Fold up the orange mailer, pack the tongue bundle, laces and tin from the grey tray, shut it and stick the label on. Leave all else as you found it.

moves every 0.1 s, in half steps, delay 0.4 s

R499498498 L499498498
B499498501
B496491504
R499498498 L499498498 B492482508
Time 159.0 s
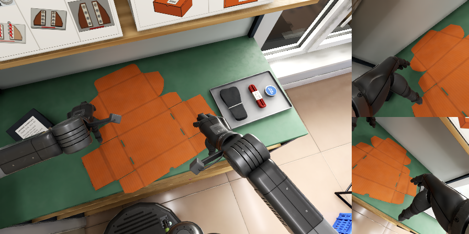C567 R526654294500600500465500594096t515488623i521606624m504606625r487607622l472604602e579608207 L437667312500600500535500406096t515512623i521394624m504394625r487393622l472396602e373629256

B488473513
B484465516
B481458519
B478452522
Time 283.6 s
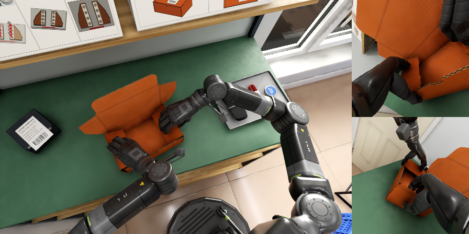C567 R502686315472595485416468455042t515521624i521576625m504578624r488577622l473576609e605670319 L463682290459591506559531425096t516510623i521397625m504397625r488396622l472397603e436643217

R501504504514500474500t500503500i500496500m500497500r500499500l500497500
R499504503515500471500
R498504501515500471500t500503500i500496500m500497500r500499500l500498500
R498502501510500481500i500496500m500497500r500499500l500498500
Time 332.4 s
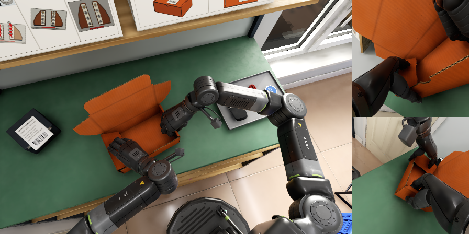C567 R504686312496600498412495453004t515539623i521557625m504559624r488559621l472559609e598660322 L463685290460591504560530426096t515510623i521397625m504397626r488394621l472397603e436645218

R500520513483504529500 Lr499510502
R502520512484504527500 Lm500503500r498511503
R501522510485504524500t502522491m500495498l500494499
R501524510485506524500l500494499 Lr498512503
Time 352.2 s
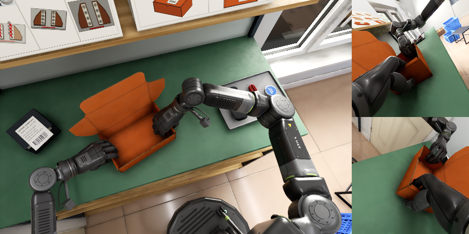C567 R498694316500600503416502446020t515529624i522564626m504565625r487565622l472567609e591663322 L447690288537589526426545449006t516460621i522439624m504439624r488437622l473427609e427666192

hold
R510524503
hold
hold
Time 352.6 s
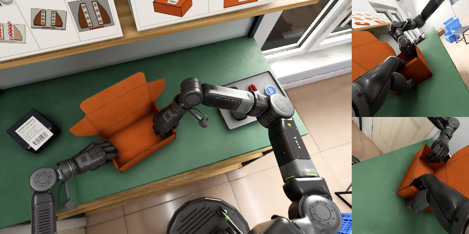C567 R498694315505600504415506447021t515529624i521565625m504565625r487565622l472567609e589662322 L448690288537589526427545449006t516460621i522439624m504439624r488437622l473427609e427666192

L497518497
L497528497
L496530495
hold
hold
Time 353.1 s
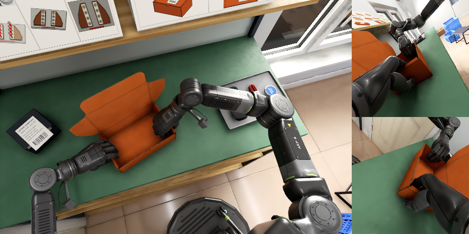C567 R498694315505600504415506447021t515529624i521565625m504565625r487565622l472567609e589662322 L448690288537589526427545449006t516460621i522439624m504439624r488437622l473427609e427666193

Ri501496500 L497534497501500497500
L497538499499500498500
L497544499498500501500
Ri501496500 L499548498498498501500
L499552498496498501500
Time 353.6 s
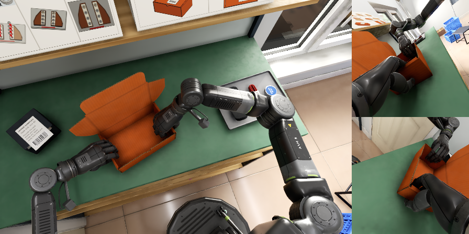C567 R499694315505600504415506447021t515529624i520566625m504565625r487565622l472567609e589662322 L448690288537589526427546449006t516460621i522439624m504439624r488437622l473426609e427667193

Ri501497501 L500556500496500501500
hold
Ri501499501 L500554500497500499500
Ri500501501 L500554500497500499500
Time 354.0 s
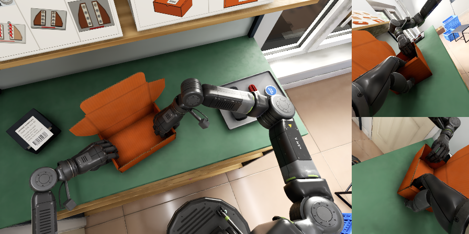C567 R499694315505600505415506447020t515529624i521564625m504565625r487565622l472567609e589662322 L447691288535590526426543449004t516459621i522440624m504439624r488438622l473426609e427666193

Ri500502501
Ri500503501
Ri500504501
Ri500504501
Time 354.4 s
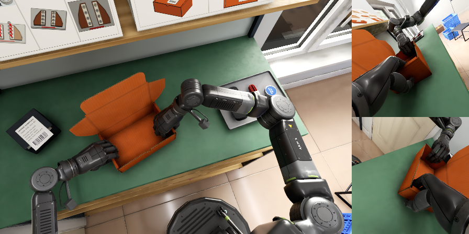C567 R499694315505600505415507447019t515529624i522561625m504565625r487565622l472567609e589662322 L447691288533591525425541448003t516458620i522439624m504439624r487437622l473426609e427666193

Ri500505501
Ri500505501 Lt503476489i498517494l500503500
Ri500506501 L503554501496500501500t503479491i498515495m501507497
L503556501494500502500t503482493i498514496m501506498
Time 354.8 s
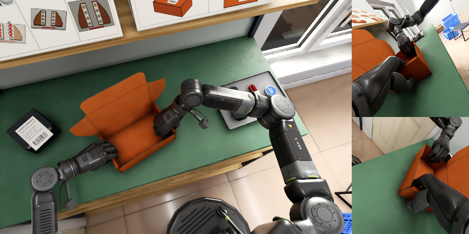C567 R499694315505600505415507447019t515529624i521561625m504565625r487565622l472567609e589662322 L447691288533591525425541448003t516458620i522439624m504439624r487437622l473426609e427666193

Ri500506501 L505556502494500502500t502483493i499513496r500504499
R502524506501500496500i500507502 L505556502495500504500t502485494i499513496m500506498
L505556502494500502500t502486495i499512497m500505498
Ri500508502 Lt502487496
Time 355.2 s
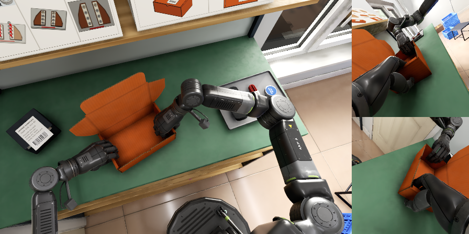C567 R499694315505600505415507447019t515529624i521562625m504565625r487565622l472567609e589662322 L447691288532592524425540448003t516457620i521439624m504439624r487437622l472426609e427666193

hold
Ri500509503m500501501
Lt502487496
R501516504i500504502r500497500l500498500 L503540503t502489497i500511497m500504499
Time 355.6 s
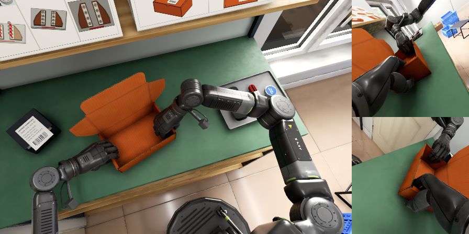C567 R499694315506600505415507447019t515529624i521562624m504564625r487565622l472567609e589662322 L447691288530592523424538448004t515457620i521438624m504438624r487437622l472427609e427665193

R496506501t500505499i500501500m500499500 L501512504t502490498i500510498e500496500
R496500499i500501500m500499500r500498500 L501498504t501495499i500505499m500502500r500502499l500501500
R496498499t500501500i500503500m500501500r500502500l500501500 L501496502t500499499i499499500m500500499r500499500l500499500
R499482498t500493501i500507501m500505501r500507500l500506500 L502484499r500499500
R502458495t500492501i500508501m500506501r500507500l500507500 L506460498t500499499i500499500m500499500r500499500l500498500
R502434499t500493500m500505500r500506500l500506500 L508442497t500497499i500501500m500501500r500501500l499500500
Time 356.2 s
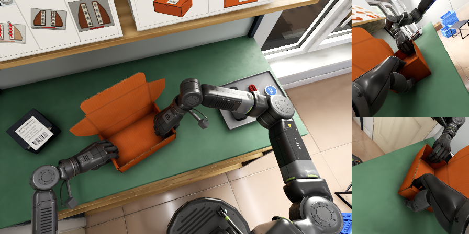C567 R499694315507600504415508447017t515531624i521562625m504564625r487563622l472565609e589662322 L447691288530593521423536447005t515459621i521439625m504438625r487437622l472428609e427664194

R498422507t500491500i500508500m500508500r500508500l500509500 L508446497t500498499i500501500m500501500r500501500l500499500
R500422517t500487500i500512500m500512500r500512500l500511500 L508456497498494501500t500504500i500494500m500494500r500494500l500495500
R508424523498502501500t500483500i500516500m500516500r500516500l500516500e492458501 L508460499496486499500t500517502i500485500m500485500r500484499l501491500e494474489
R523434528498504501500t500482500i500518500m500518500r500518500l500516498 L508460497491476499500t500528502i500477499m500483500r501486499l500484500
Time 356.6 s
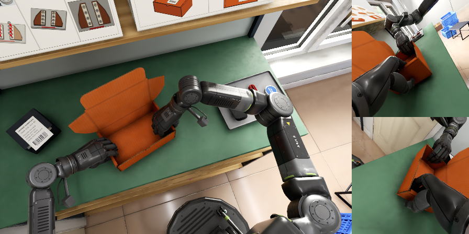C567 R498688315507600505416509447028t515526624i521569625m504568626r487569622l472571609e588659322 L447686289530593521424537447009t515461621i521437625m504437625r487436622l472426609e426662194

R537446533499506503500t500483500i500517500m500517500r500517499l500514497 L505458496489468500500t500529502i500479500m500482500r501485500l501486499
R552460539499508503500i500511500l500509497 L500460494489464500500t500522501i500485500m500484500r500485500l500489498
R565472540499508503500 L492462488487462500500i500493501r500488500l500495498
R572484540499508503500 L483470483487462500500
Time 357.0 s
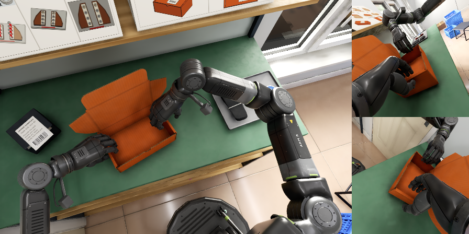C567 R499672319507600504415508448057t515511625i521583626m504583626r487584622l472587610e585651322 L448676289529593521427536441027t515470622i521428625m504428625r487426622l472420609e426657193

R575492537499506503500 L475476479487464500500l500500501
R576496534499506503500 L472484476487464500500l500502501
R580498529499506503500e571502491 L470486475487462500500l500502501
R583502523499508503500 L470490475489462500500
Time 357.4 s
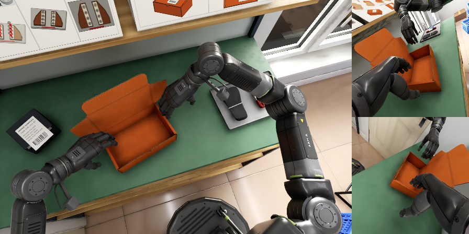C567 R510664327505600503412506452085t515497625i521597626m504597626r487597621l472597606e593648323 L447668287523595520445529422072t515496624i521409625m504410625r487410622l472406607e424651186

R583502519499508503500 L468490475489464500500
R582506515499506503500 L468494475487464500500
R582506515499506503500 L466492476487462500500e501476480
R582508515498506501500 L469494477487464500500e502476482
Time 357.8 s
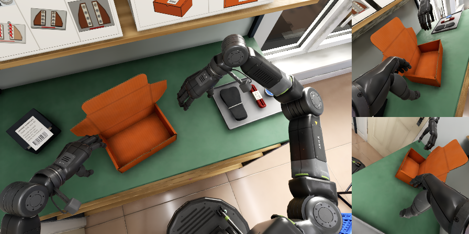C567 R526664333503600502410504457085t515497625i521597626m504597626r487597621l472597606e607649322 L441665282518597517468522408073t515497624i521409626m504409625r488409622l473408608e423646179

R584506516496508501500 L466492476487464500500
R584506515497508503500 L466496476487464500500
R584506515499506503500 L467498478487462500500
R584506515499506503500 L465500479487462500500
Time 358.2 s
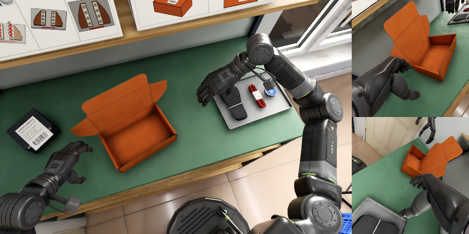C567 R543665337501600502408501461085t515497625i521597626m504597626r487597621l472597606e622651318 L434663277515598513494514401073t515497624i521409626m504409625r488409622l472407608e423642173

R582506515499508503500 L464504481487464500500
R565504511 L469504485490472501500
R534500505 L485502493494486502500
hold
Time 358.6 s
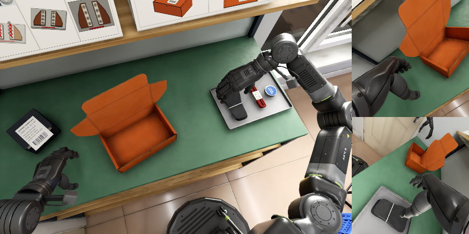C567 R560666340499600500406499466085t515497625i521597626m504597626r487597621l472597606e636651311 L427663273512599507520505402073t515497624i521409626m504409625r488409622l472407608e424638170

L499500498500500500500
hold
hold
hold
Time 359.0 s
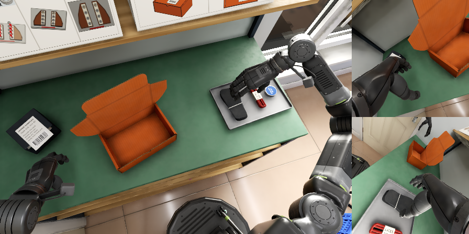C567 R571667342497600500405497469085t515497625i521597626m504597626r487597621l472597606e644651306 L422663270510599503536499407073t515497624i521409626m504409625r488409622l472407608e424637170

R501498497
R503496497 L501498496
R505496496
L501496496
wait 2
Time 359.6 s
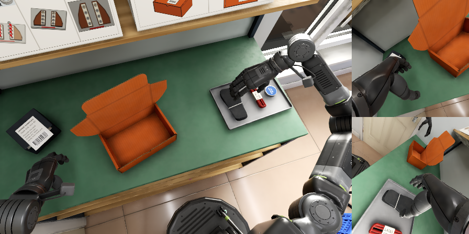C567 R571667343498600500405498469085t515497625i521597626m504597626r487597621l472597606e644651306 L422664270511599503536499407073t515497624i521409626m504409625r488409622l472407608e424637170

R499504498
R499526498
R502550499
R504564499
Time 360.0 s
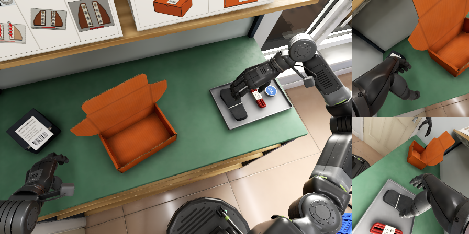C567 R571667342498600500405498469085t515497625i521597626m504597626r487597621l472597606e645651305 L422663270511599503536499407073t515497624i521409626m504409625r488409622l472407608e424637169

R504566499
R501566497
R501562497
R499552498
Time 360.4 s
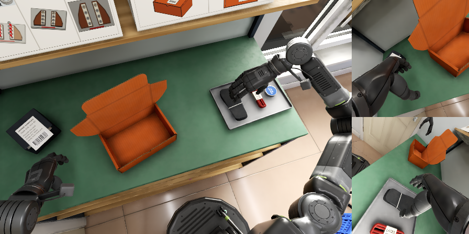C567 R571672342498600500405498469085t515497625i521597626m504597626r487597621l472597606e646651304 L422663270511599503536499407073t515497624i521409626m504409625r488409622l472407608e424637169

R499536498t500502500i500498500m500498500r500496500l500497501
R501524497t500504500i500496500m500496500r500494500l500495502
R501514497t500504500r500494500
R499506498t500504500i500497500m500496500
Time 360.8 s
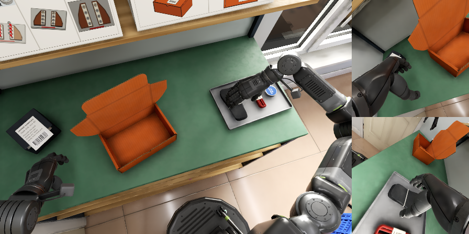C567 R572686342498600499405498468085t515497625i521597626m504597626r487597621l472597606e649653302 L422663270511599503536499407073t515497624i521409626m504409625r488409622l472407608e424637169

R499502498t500504500i500496500m500496500
R499504498i500499500m500499499
R501508497t500501500m500499500
Rt500502500i501500500r500496500l500499500
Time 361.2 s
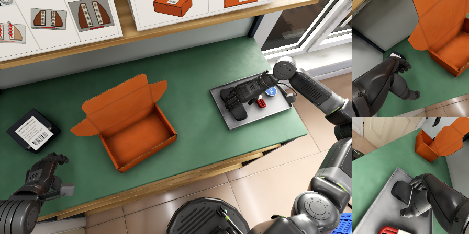C567 R572693342498600499405498469078t515500625i521593626m504594626r487592621l473590609e650653301 L422663270511599503536499407073t515497624i521409626m504409625r488409622l472407608e424637169

Rt500506500i500497500m500498500r500495500l500498500
Rt501509500i500495500m500497500
Rt501508500r500497501l499501499
Rt501509500i500496500m500496500r500497501l499501499
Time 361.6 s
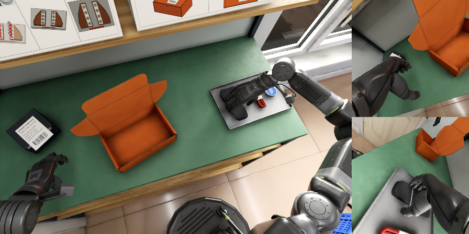C567 R572694342498600500405498469073t515503625i521591626m504591625r487591621l473590609e650653301 L422663270511599503536499407073t515497624i521409626m504409625r488409622l472407608e424637169

R499502498t501509500i500496500m500496500r500496500l499500499
Rt501509500i500496500m500496500r500496500l499500499
Rt500509500i500496500m500496500r500495500l499499498 L501498497
Rt500509500i500496500m500496500r500495500l499499498
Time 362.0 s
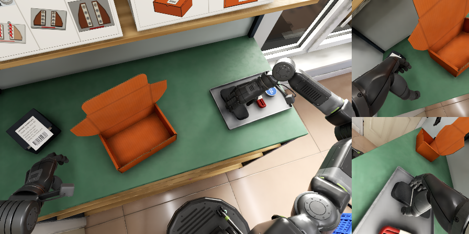C567 R572694343498600500405498469066t515507624i521587626m504589625r487587621l474585610e650653301 L422663270511599503536499407073t515497624i521409626m504409625r488409622l472407608e424637170

Rt500509499i500496499m500495499r500495500l499498498
Rt500509499i500496499m500495499r500495500l499498499
Rt500510499i500496500m500495500r500495500l500498500
Ri500497500r500495500l500497500
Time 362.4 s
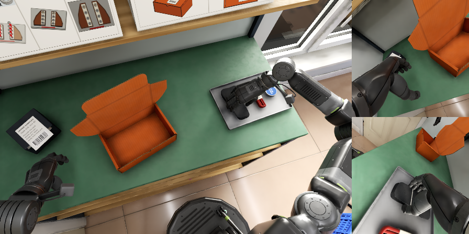C567 R572694343498600500405498469057t515511624i521583626m504585626r487583622l473582611e650654301 L422663270511599503536499407073t515497624i521409626m504409625r488409622l472407608e424637170

Rt500509499i500497500m500496500r500495500
Rt500510499i500497500m500495499r500495500l500497500
Ri500497500
R501498497t500510499r501495499l500498500
R501492497i500497500m500496500
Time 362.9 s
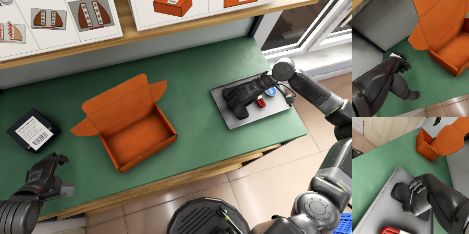C567 R572694343498600500405498469048t516515624i521577625m504580626r487578622l473578609e650654301 L422663270511599503536499407073t515497624i521409626m504409625r488409622l472407608e424637170

R501482497t500510499m500495500l500499500
R501472497r500495500l500498500
R499454496t499509499i500497499m500494499e494490506
R495432498t499509499i500496500r500498500l500498500e491486510
R495438498t500509499m500495499r500498500l500498500e489492510
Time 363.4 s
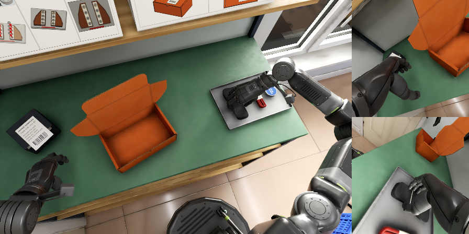C567 R572693343498600500405498468045t516517624i521575625m504579625r487576622l473575609e650654301 L422663270511599503536499407073t515497624i521409626m504409625r488409622l472407608e424637169

R497468497t500505499i500496499m500496499r500497500l500497500
Rt499496501i500499500m500498500r500501500l500501500
Rt499494501
Rm500500501r500502500
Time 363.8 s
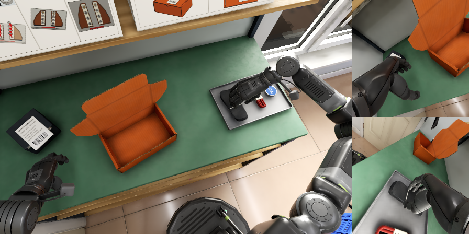C567 R571685342498600500405498469033t516525624i521572625m504574625r487571622l473573609e649652302 L422663270511599503536499407073t515497624i521409626m504409625r488409622l472407608e424637169

Rt500495500i500502500m500502500r500503500l500503500
Rt500492500i500508500m500507500r500508500l500508500
Rt500487500i500513500m500513500r500513500l500513500
Rt500483500i500517500m500516500r500515500l501512500
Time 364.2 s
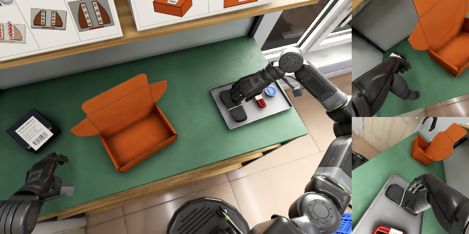C567 R571681342498600500405498469030t515525624i521570625m504571625r487571622l473573609e648652303 L422663270511599503536499407073t515497624i521409626m504409625r488409622l472407608e424637169

Rt500486500i500514500m500514500r500514500l501510499
hold
Rr500504500l500504499
Rl499503499
